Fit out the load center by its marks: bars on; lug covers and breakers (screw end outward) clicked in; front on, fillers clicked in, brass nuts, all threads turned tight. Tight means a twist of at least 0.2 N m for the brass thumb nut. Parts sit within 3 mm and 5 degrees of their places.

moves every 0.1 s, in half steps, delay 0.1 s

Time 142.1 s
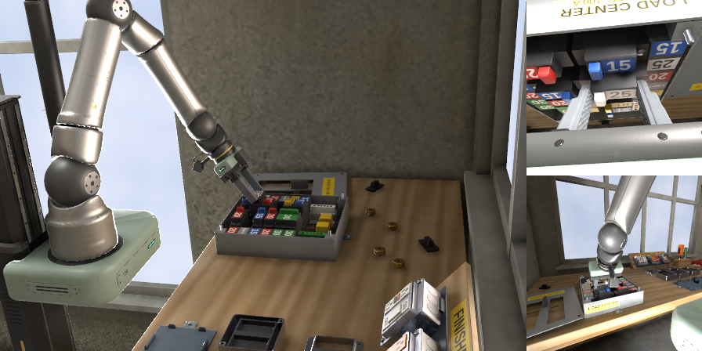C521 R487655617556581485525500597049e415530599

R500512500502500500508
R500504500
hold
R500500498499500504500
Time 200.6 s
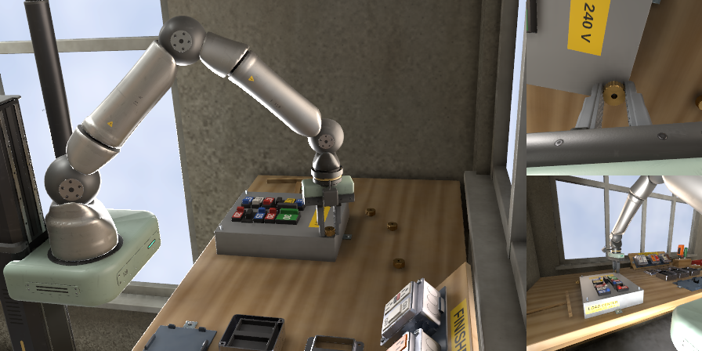C521 R528659567500600500600500495023e457545571

R498500500500588500500
R498500500500562500500
R498500500500534500500
R498500500500514500500
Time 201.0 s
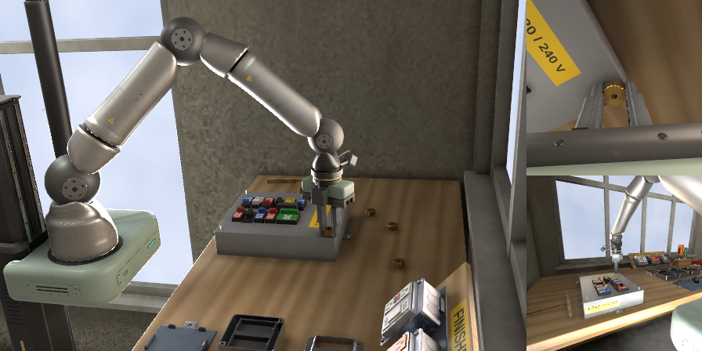C521 R528659567500600500576500436023e456546577

hold
hold
R498500500500534500500
R498500500500560500500
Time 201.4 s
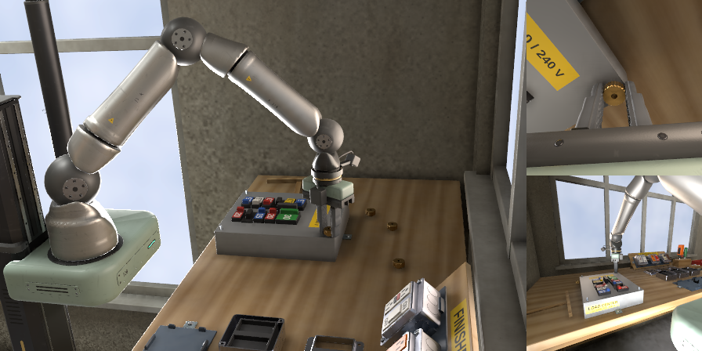C521 R528659567500600500573500432023e456546578

R498500500500544500500
hold
hold
R498500500500506500513
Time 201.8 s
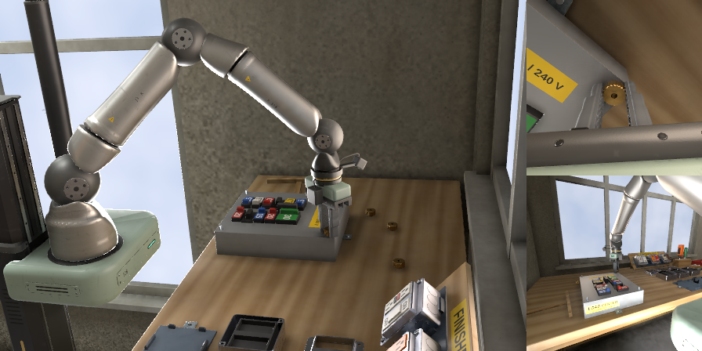C521 R528659567501600500553500415023e456547580

hold
R500496500500502500500
R507476503500494500500
R514456509500482500500
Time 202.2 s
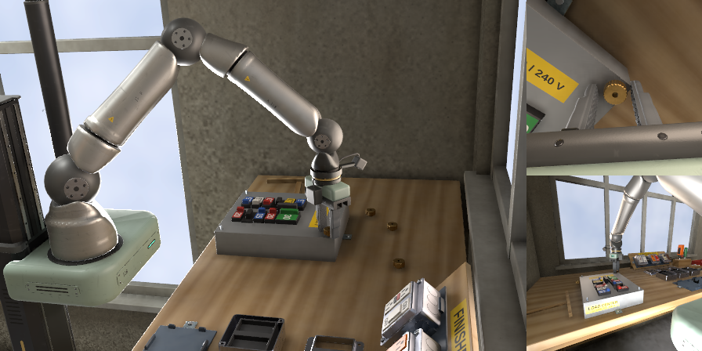C521 R528659568500600500551500414036e456547581

R533462528500454500500
R553480546500426500500
R559496555498410500500
R558502557500406500500
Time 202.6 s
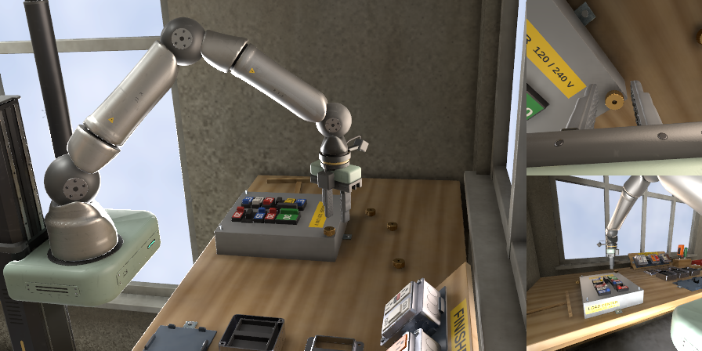C521 R535651573500600500577500436036e457547580

R554506560500404500500
R549508557500404500500
R543510556500404500500
R541512555500404500500
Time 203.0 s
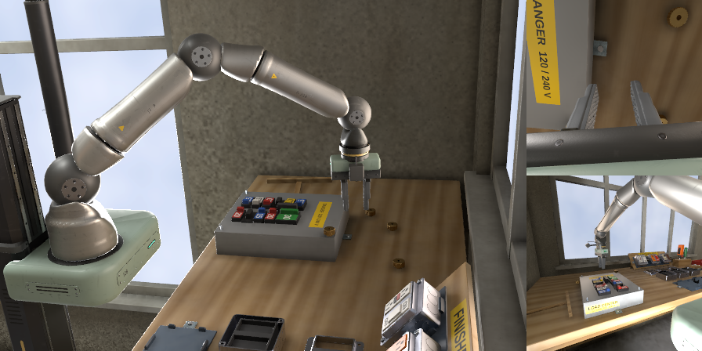C521 R547652586500600500600500505036e465556579

R536514553500404500500
R532516552502404500500
R530516551502404500500
R526516552500402500500
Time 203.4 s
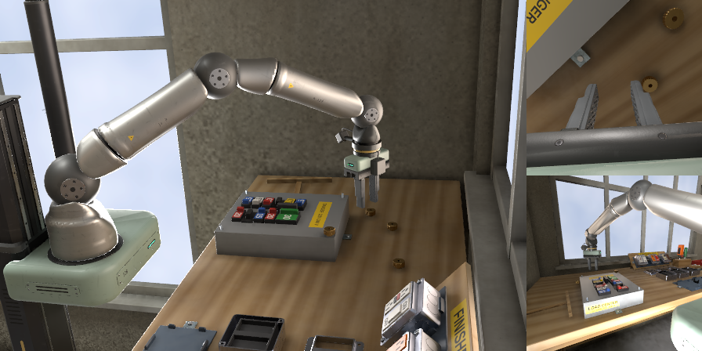C521 R555655598500600500570500571036e472567579

R519518551500404500500
R517518550500404500500
R512520546500404500500
R508522547502402500500
